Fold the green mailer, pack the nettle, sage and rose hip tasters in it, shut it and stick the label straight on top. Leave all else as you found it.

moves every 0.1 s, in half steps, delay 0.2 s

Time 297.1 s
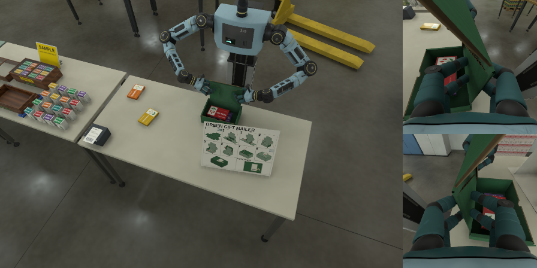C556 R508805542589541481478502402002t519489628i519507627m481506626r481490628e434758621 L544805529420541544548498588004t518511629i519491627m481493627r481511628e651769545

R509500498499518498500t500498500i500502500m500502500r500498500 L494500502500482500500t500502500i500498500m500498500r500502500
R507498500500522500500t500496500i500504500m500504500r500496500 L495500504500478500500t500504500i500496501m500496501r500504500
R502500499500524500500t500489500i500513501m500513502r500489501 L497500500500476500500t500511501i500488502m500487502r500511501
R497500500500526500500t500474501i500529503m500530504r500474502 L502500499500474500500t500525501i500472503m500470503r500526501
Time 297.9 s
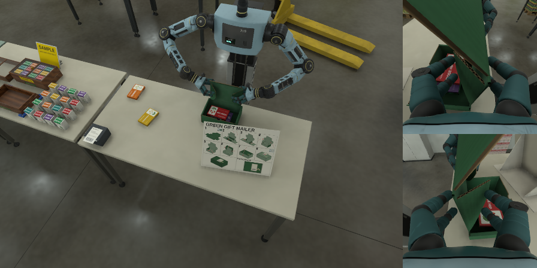C556 R508805541583541461457502410061t519460630i519537630m481533630r481463631e433755627 L543805528412541525527498596061t518539630i519462630m481465631r481535630e652776559

R491500502500536500500i500498500 L508500497500464500500t500498500i500504501
R491500502501536502500i500489501m500501500 L509500496500462500500i500512501
R492500503501536502500i500487502 L509498496500464500500i500513501
R492498503500534500500i500491501e488466494 L510498497500466500500
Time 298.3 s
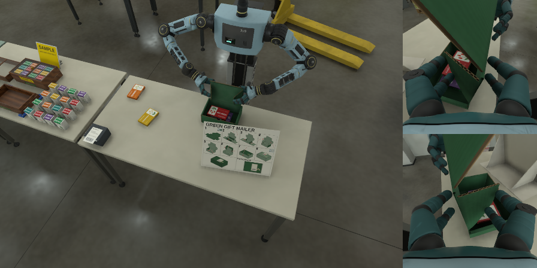C556 R506805541573541445439501421072t519462631i519550630m481537631r481462631e432752631 L544805527409541506506499600071t518538631i519451630m481462631r481538631e656773565

R492498503499530498500e487466487 L510498497500472500500i500506500
R487498503500514500500e496490508 L516500495498488501500i500505500
R476500505500496500500e510510533 L521500491498504501500e517474482
R469504509501486502500i500499500e513516540 L525500486500512500500i500502500e516472468
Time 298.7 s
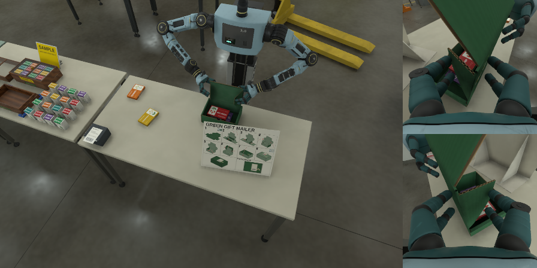C556 R504805541560541431424502435061t519462631i519539631m481538631r481462631e430746632 L546805525410541488486498599060t518538631i519462631m481462631r481538631e660770572

R468500507500484500500e510510533 L525500483500516500500i500499500e512476470
R463498511497482500500 L532498483500518500500
R455498517499480498500 L546500485500520500500
R447498526499480498500 L559498485500520500500
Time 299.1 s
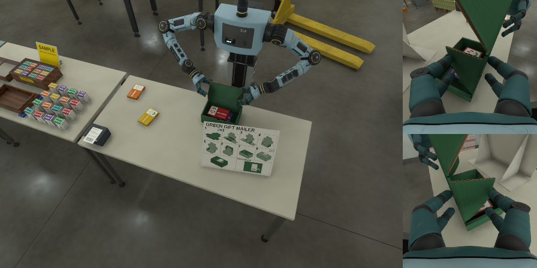C556 R500805542565542437430502429061t519462631i519539631m481538631r481462631e432748637 L550805523409541494493499600059t518538631i519463631m481462631r481538631e662766568

R442498529500482500500 L565498486498520501500
R452498526498486501500 L554498489498516501500
R472498516
R490498507499496498500 L513500500
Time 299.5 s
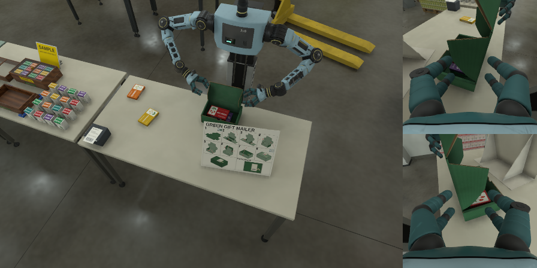C556 R490805546572541444438502421061t519462631i519539631m481538631r481462631e432745640 L560805520409541505505499600060t518538631i519462631m481462631r481538631e663764568

hold
hold
hold
hold
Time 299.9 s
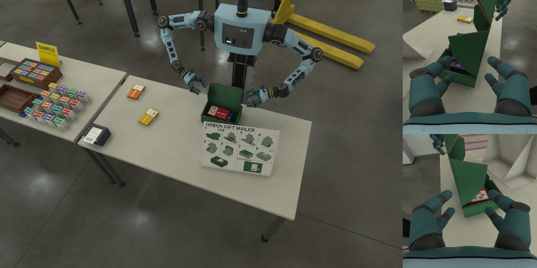C556 R488805547574541446441501420061t519462631i519538631m481538631r481462631e431743640 L562805519409541508508499600060t518538631i519462631m481462631r481538631e664763569

R500492510480490503500 L519532525499496506500t500502500i500497500m500497500r500503500
R501482517459480506500t500494500i500506500m500506500r500494500 L536566550501494512500
R512472519442472509500t500483500i500516500m500517500r500483500e511520517 L532598578501490517500t500502500
R525464516430468511500e522548526 L516614593499490518500
R527458522426470512500r500489500e530554540 L501622600497488520500
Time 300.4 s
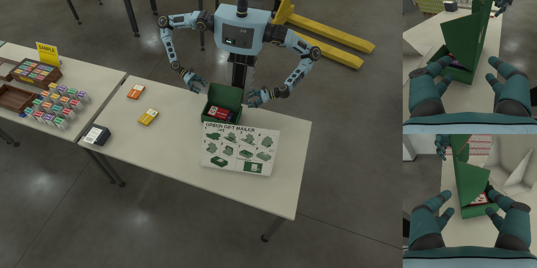C556 R488802549578533446449484416073t519455631i519544631m481543631r481456631e432743642 L567814526407536505505499600064t518540631i519460631m481460631r481540631e662767580

R520452530423472514500e541554554 L496616596499490518500
R519448538422476517500e554558564 L497582568500492513500
R522446541422478520500e570568568
R532444541422478520500 L501512512
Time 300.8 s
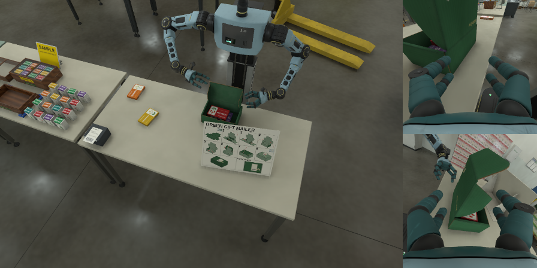C556 R492795553584518449465447423093t519445631i519554631m481554631r481446631e436750647 L567832541403525499499500600064t518540631i519459631m481460631r481540631e654774593

R537446535426480519500 L501502502
R530462522450486513500
R516480511474492505500
hold
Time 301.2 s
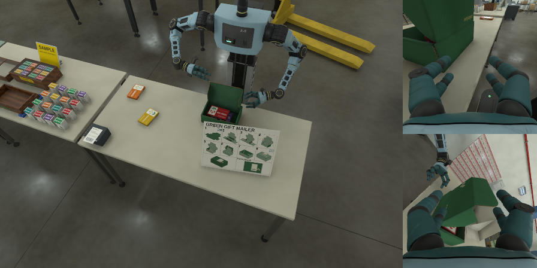C556 R498785560589506454482414452093t519445631i519554631m481554631r481445631e447759657 L567835543403524498498500600064t518540631i519459631m481460631r481540631e651776597

hold
R502500499500500500500
hold
hold
hold
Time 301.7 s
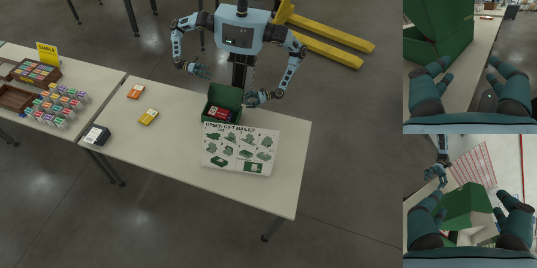C556 R499784560590504456484411458093t519445631i519554631m481554631r481445631e449761658 L566835543403524498498500600064t518540631i519459631m481460631r481540631e651776597

R501498502
Re497506502 L500498500e510504500
Re495514504 Le516510501
Re494524505 Le521516504
Re495528506 Le519518505
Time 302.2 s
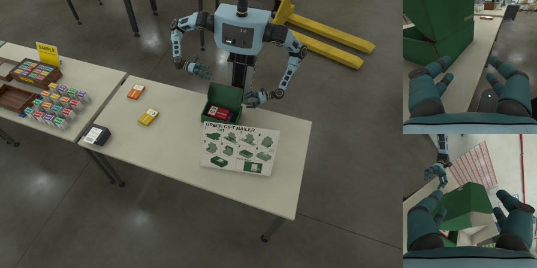C556 R499784560590505456484411458093t519445631i519554631m481554631r481445631e449761659 L567835543403524498498500600064t518540631i519459631m481460631r481540631e651776597

Re496530505 L501500502e516520505
R500500500e498528504 Le514518505
Re500522503 Le510514503
hold
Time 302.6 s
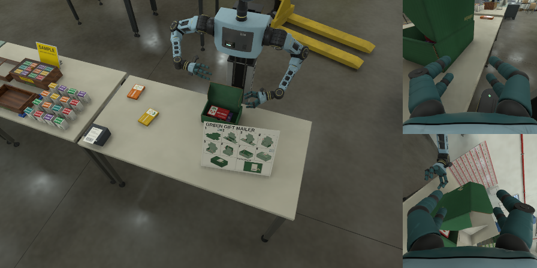C556 R499784560590505456484411457093t519445631i519554631m481554631r481445631e448766659 L567835543403525498498500600064t518540631i519459631m481460631r481540631e655779597

hold
hold
R506502498 L496502501
R529502482e502524486 L469504506
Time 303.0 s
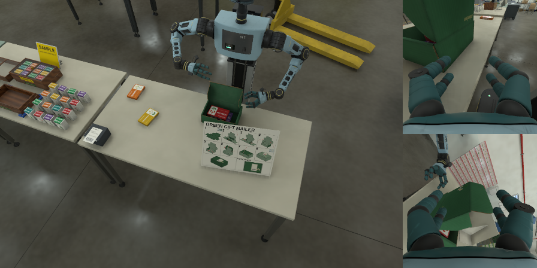C556 R499784560590505456484411458093t519445631i519554631m481554631r481445631e448768660 L567835543403524498498500600064t518540631i519459631m481460631r481540631e656780598

R554502466497500500500t500501500e496538465 L440508513
R575502453 L419510519
R578502448i500499500m500499500r500501500 L410510521
R580502446 L409510519
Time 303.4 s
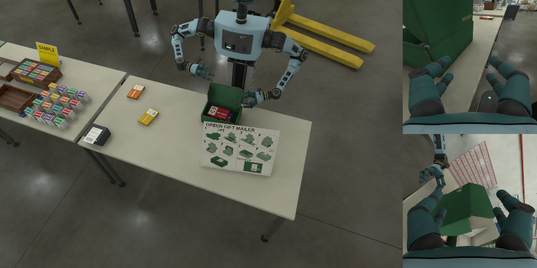C556 R507784555590504456484411458092t519446631i519554631m481554631r481445631e447774655 L558836545403524498498500600064t518540631i519459631m481460631r481540631e653784597

R576502444503502500500t500504500i500496500m500496500r500504500 L408508518
R559506442518502497500t500507500i500489501m500489501r500511501 L409508509
R537510439534502492500t500503500i500497500m500497500r500503500 L412508500
R511516436549504488500t500506501i500490501m500490501r500510501 L426508496
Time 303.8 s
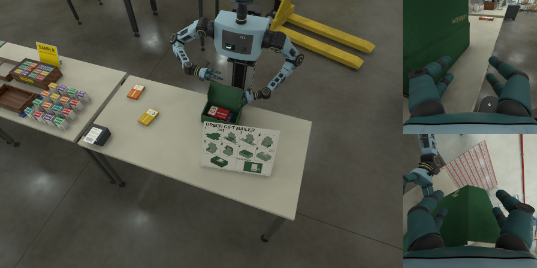C556 R519785547590504456483411458088t519448631i519552631m481552631r481448631e446780645 L544838548403524498498500600064t518540631i519459631m481460631r481540631e649789595

R493518435556504485500t500499500i500503500m500503500r500497500 L445506494
R483520435559504485500 L470504498
R479520436562504485500i500505499m500505499r500496499
R477520434562506485500
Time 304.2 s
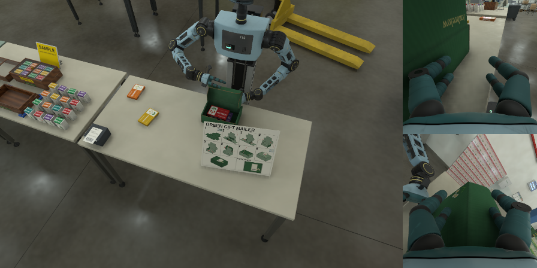C556 R520787535590509457476428435078t519452632i519546632m481547632r481453632e444784632 L531839547403524498498500600064t518540631i519460631m481460631r481540631e642796591

R477520434560506487500e490490432
R477520434560506487500
R477522437560504487500i500499500m500499500r500501500
R479526440561504488500t500501500
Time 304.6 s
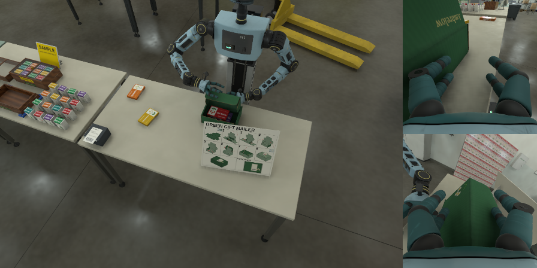C556 R516791524590516459468460414084t519450631i519550631m481551631r481451631e443783620 L531839547403524498498500600064t518540631i519459631m481460631r481540631e641797591

R482534443561504491500
R484542449560502497500t500505501i500492501m500492501r500508501
R488546454562500498500t500510500i500484500m500484500r500516500
R492542466561498501500t500518499i500472498m500472498r500528498
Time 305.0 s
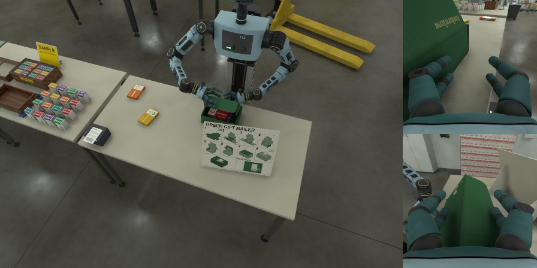C556 R512797513591523465465497406082t519451631i519549631m481549631r481451631e443782608 L531839547403524498498500600064t518540631i519459631m481460631r481540631e641797591

R497534480561498501500t500518498i500472496m500471496r500528496
R502526493560496502500r500523496
R505522504556494500500t500497500i500510501m500505500r500495500
R504518505550494497500t500493501m500509501r500490500
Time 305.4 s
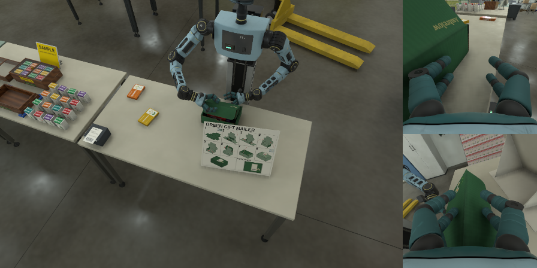C556 R511804507592533478467532411035t519470630i519522629m481529631r481472631e446780596 L531839547403524498498500600064t518540631i519459631m481460631r481540631e641797591

R504520505545494496500t500495501i500514502m500508501
R503524498541494494500m500503500r500496500e524490456
R502530493539492495500r500501500
R500532487535492496500m500498500
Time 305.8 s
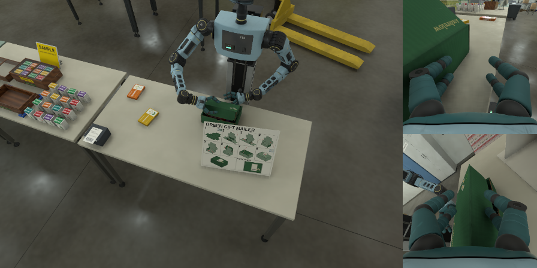C556 R511808508593536492471558424051t519466631i519533631m481538631r481464631e449779588 L531839547403524498498500600062t518540631i519461631m481460631r481540631e641797591

R499534486530492500500i500499500m500500501r500501500 Li500496501
R499536486526492501500t500504500i500493500m500493500r500506500
R500532487518490504500t500509498i500486497m500485498r500513498 Li500495501
R501518492492492516500t500515497i500477494m500475495r500523495 Li500494500
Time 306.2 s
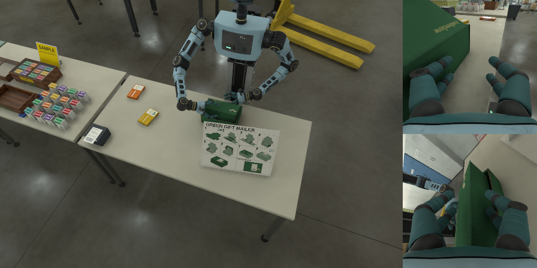C556 R511813505594534504476573436051t519466631i519533631m481539631r481466631e455777579 L531839547403524498498500600062t518540631i519462631m481460631r481540631e641797591

R502502499465492530500t500513497i500480494m500477495r500520495
R501490504445494537500t500495502i500510502m500500501r500495501 Li500493500
R500486507439492539500t500491503i500515505m500503502r500493502 Li500493500
R500486507436492539500t500492502i500515504m500504502r500492502 Li500493500
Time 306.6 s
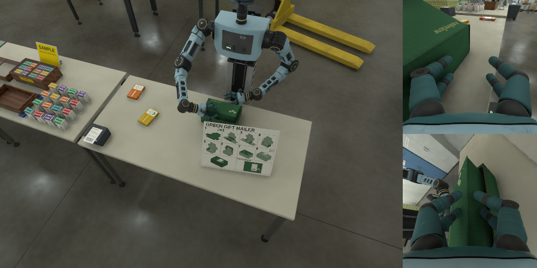C556 R511816503589545505471566430016t519481628i519512626m481525630r481477630e459775574 L531839547403524498498500600062t518540631i519461631m481460631r481540631e641797591

R502488506436492539500t500500501i500504501m500498501r500498501e447482543
R504494505438492537500t500502500m500497500 Li500495499
R504502505442492537500t500505500i500495500m500494500r500500499 Li500497499
R501518504459494526500t500503499i500495499m500494498r500505499
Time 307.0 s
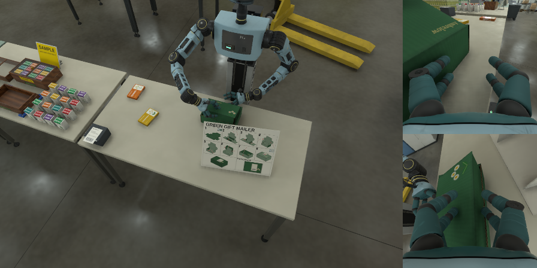C556 R511815504576564488463527411039t519472631i519528631m481529632r481468632e448773583 L531839547403524498498500600067t518540631i519457631m481460631r481540631e641797591

R500532503478498514500t500507498i500489498m500488497r500513498 Li500499500
R498540501t500508498i500489497m500488497r500515497
R500542500t500507498i500490497m500489497r500514497 Li500501500
R501530502i500494499m500493499
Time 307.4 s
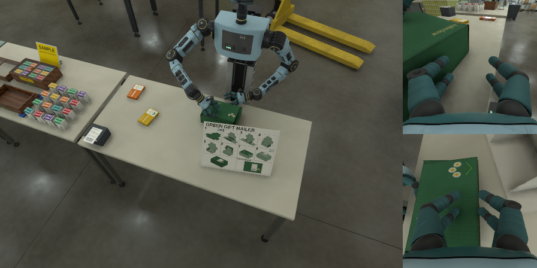C556 R511819504566571475464501407026t519478630i519520630m481521630r481474631e444772588 L531839547403524498498500600068t518540631i519456631m481460631r481540631e641797591

Rt500504499i500495499m500494498r500506499 Li500501500
Rt500496502i500507503m500507503r500497503 Li500502500
Rm500508503r500495504
Rr500494504 Li500502500
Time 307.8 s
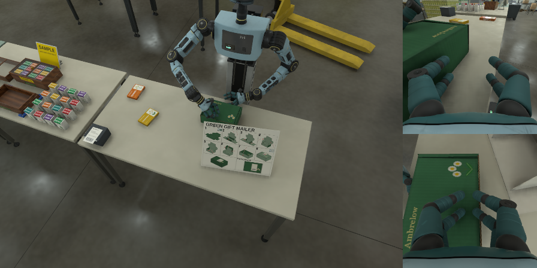C556 R511823504566571475464501407011t519485629i519512628m481512628r481484628e445774588 L531839547403524498498500600067t518540631i519457631m481460631r481540631e641797591

Rm500506502r500493504
Rm500506501r500492503
R503504500t500498500i500503500m500509501r500490503 L507498502
R505486504500510500500m500510501r500489503 L534490512
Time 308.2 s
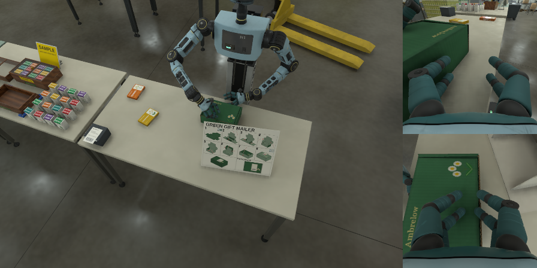C556 R510822504566571475464501407024t519480631i519520631m481516630r481483630e445774588 L531839547403524498498500600065t518540631i519459631m481460631r481540631e641797591

R509466511501520502500t500496500i500505500m500514502r500484503 L566478520
R513462517502534503500m500513501r500486501 L588464516
R518472524505542504500t500495500i500505500r500495499 L594454504
R519486525505548504500m500501499r500501498 L593446489
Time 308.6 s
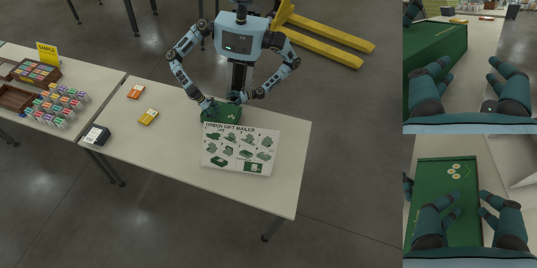C556 R511819504563572471457501410031t519477631i519524631m481526631r481472633e444773589 L538837549403525498498500600065t518540631i519459631m481460631r481540631e645794593

R518496524507548502500t500494500i500505500m500501500r500500499 L590444479
R518498524506548501500i500504500 L589442475
R518500524504550502500t500494500i500506500m500503500r500496500e502510509 L588442473
R518498524505550504500m500503500 L589442475
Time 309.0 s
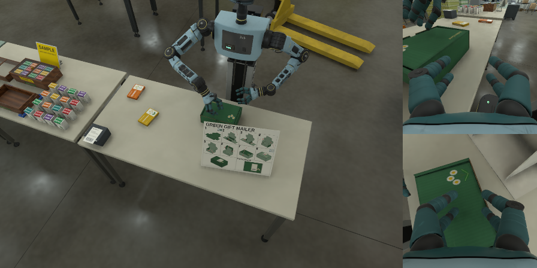C556 R514817508551574457433503426042t519471631i519529631m481531631r481470631e440771593 L554828547403525498498500600065t518540631i519459631m481460631r481540631e656782596

R518498524505550504500t500495500i500506500m500505500r500495500 L583446477
R520498523505550504500 L558462483
R517498522505550504500t500495500i500506500m500506500r500494500
R519496521505550504500
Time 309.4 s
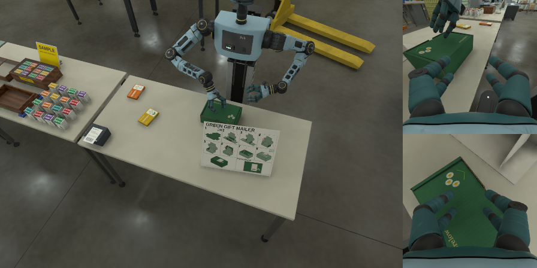C556 R517817512535577446414503449053t519465631i519534631m481534631r481466631e441774594 L569818542403525498498500600065t518540631i519459631m481460631r481540631e662772599

R517498522505550504500t500495500i500506500m500506500r500494500
R517500522505550504500t500496500
R517500522506550505500t500495500i500505500m500505500r500495500e551532471
R520506523506550505500t500496500i500504500m500504500r500496500e557530469
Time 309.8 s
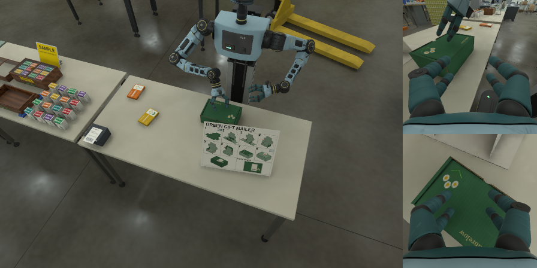C556 R519817515516579441403503477064t519460631i519540631m481540631r481460631e447780592 L571817541403524498498500600065t518540631i519459631m481460631r481540631e662770600

R519512521506548505500t500497500i500504500m500504500r500496500e564538479
R513526517505536504500e557546499
R509536511e543544517
R503530508501508502500e525530519 L500498503
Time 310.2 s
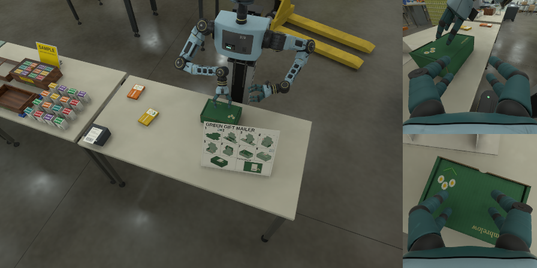C556 R522818519497581442400501507073t519455631i519545631m481545631r481455631e457786588 L571817541403524498498500600065t518540631i519459631m481460631r481540631e662770600

hold
hold
hold
hold
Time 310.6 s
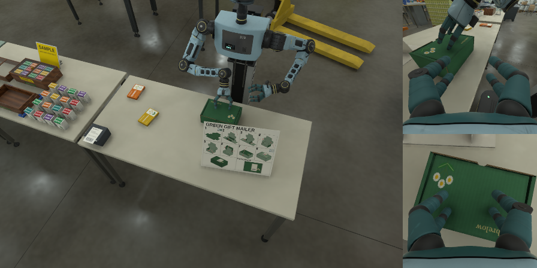C556 R523822520493582443401501513074t519455631i519546631m481545631r481455631e463792590 L572817541403524498498500600065t518540631i519459631m481460631r481540631e662770600

hold
Rr500499500 L498500501
L497500502
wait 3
R497508502
R494508502
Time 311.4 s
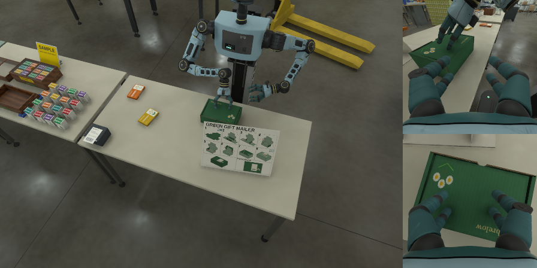C556 R523822520493582443401501513074t519455631i519546631m481546631r481455631e463792590 L571817542403524498498500600065t518540631i519459631m481460631r481540631e662770600

R481508502r500499500
R461508502498500501500
R433508501496500501500
R408508502m500505500
R394508503496498501500m500506500r500503500e424464558
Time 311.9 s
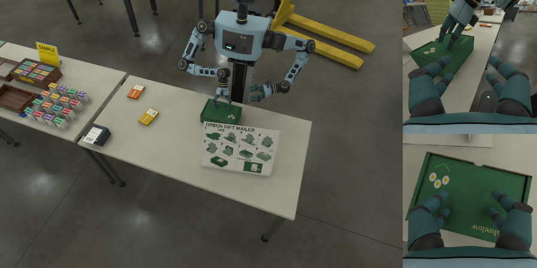C556 R520822520493581442401500513074t519455631i519546631m481541631r481452631e461792591 L572817542403524498498500600065t518540631i519459631m481460631r481540631e662770600

R390508504494498502500m500507500r500503500e423458561 L497500500
R390508504493500500500m500508500r500504500e429454565
R390506504493500500500r500505501e437452566
R390506501494500502500m500508500r500505501e443448564
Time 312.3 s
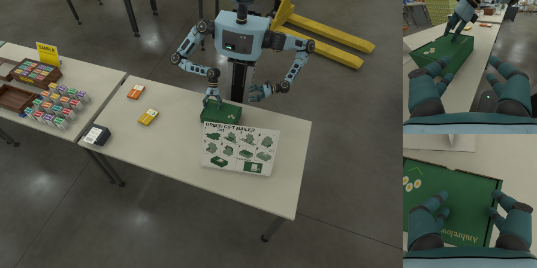C556 R500822520493579439401501512075t519455631i519546631m481542631r481452630e446785603 L571817542403524498498500600065t518540631i519459631m481460631r481540631e662770600

R389506497494500502500m500508500
R390506491492500503500
R391506483492500503500r500503501
R394506473492500503500m500507499
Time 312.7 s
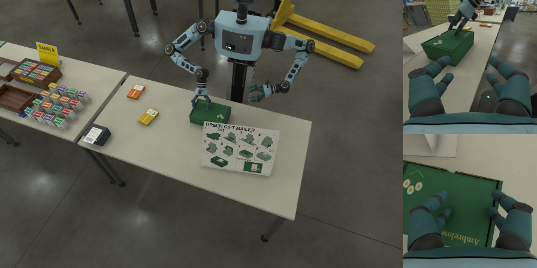C556 R482822520493576436401501512075t519455631i519546631m481545631r481455631e437776614 L571817542403524498498500600065t518540631i519459631m481460631r481540631e662770600

R398506462492500503500
R403508449492500503500m500507499
R408508439491500504500e495488486
R415506432491502504500
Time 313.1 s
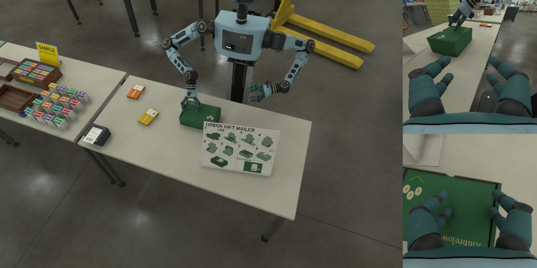C556 R467822515493574433401502512075t519455631i519546631m481545631r481455631e434771618 L571817542403524498498500600065t518540631i519459631m481460631r481540631e662770600

R420506425491502504500
R426506420492502503500r500501500
R430506418492500503500
R433506415491500504500
